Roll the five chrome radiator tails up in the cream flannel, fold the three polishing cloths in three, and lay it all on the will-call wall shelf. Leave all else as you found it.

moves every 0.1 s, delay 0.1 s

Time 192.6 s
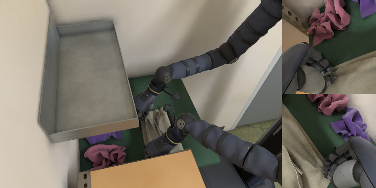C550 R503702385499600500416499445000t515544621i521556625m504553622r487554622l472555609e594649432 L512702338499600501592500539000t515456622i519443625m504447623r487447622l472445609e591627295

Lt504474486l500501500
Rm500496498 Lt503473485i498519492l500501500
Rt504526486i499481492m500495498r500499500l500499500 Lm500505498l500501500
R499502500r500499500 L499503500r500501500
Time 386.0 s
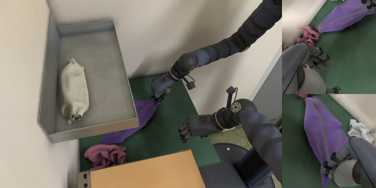C550 R523691400500600500402500478000t512544623i521544623m504552626r488547622l472549610e613647450 L549675347501600500598499480046t515483624i521423625m504423625r488422622l473420609e590606265

R527501508500496500500e521490519
R526501507500497500500e520491516
R523500506500498500500
R519499505500498500500
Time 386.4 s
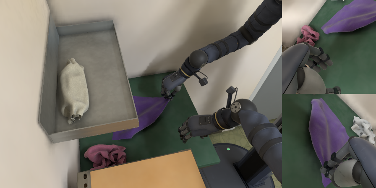C550 R535691404500600500404500473000t512544623i521544623m504552626r488547622l472549610e623643458 L549675347501600500598499480046t515483624i521423625m504423625r488422622l473420609e590606265

R516500505500498499500
R513501504500498499500
R509500503
R505500501500499500500
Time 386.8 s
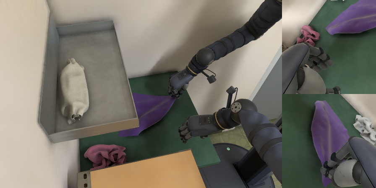C550 R542691406501600500404501471000t512544623i521544623m504552626r488547622l472549610e629640462 L549675347501600500598499480046t515483624i521423625m504423625r488422622l473420609e590606265

R502500500
hold
hold
hold
R500500497 L502500498500501500500i500501500m500501500r500501500l500501500
